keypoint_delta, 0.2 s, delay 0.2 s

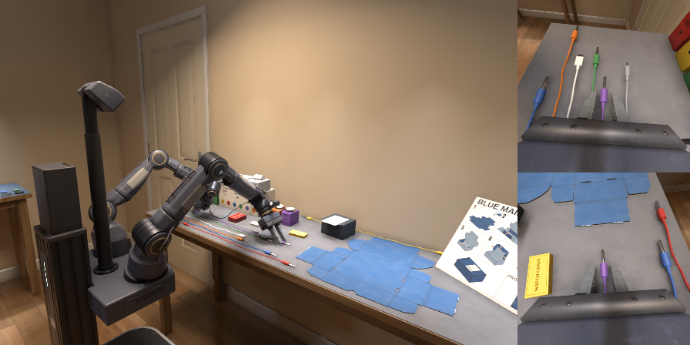R 104 543 1201, 50 76 -41, -64 0 -76, 27. L -356 542 1587, -55 69 46, 65 0 76, 27. Base. Camera 560, 0 20 98, 100 -1 0

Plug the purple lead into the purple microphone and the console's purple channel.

R500499500482500480517500521 L500501500483499480517499521 B500500500
